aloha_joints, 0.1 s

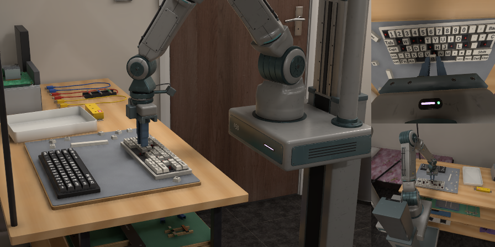R joints -18 35 -32 122 34 32 -42, 479 -64 67, 1 -1 -100, -6 100 -1, 16. Torso joints 526. Base. Camera 988 1479 646, -37 -88 -31, -92 39 0
[-0.320, 0.612, -0.564, 2.125, 0.602, 0.554, -0.740, 0.14, 0.526, 0.000, 0.000, 0.000]

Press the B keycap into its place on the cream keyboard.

[-0.324, 0.615, -0.555, 2.137, 0.619, 0.538, -0.727, 0.00, 0.526, 0.000, 0.000, 0.000]
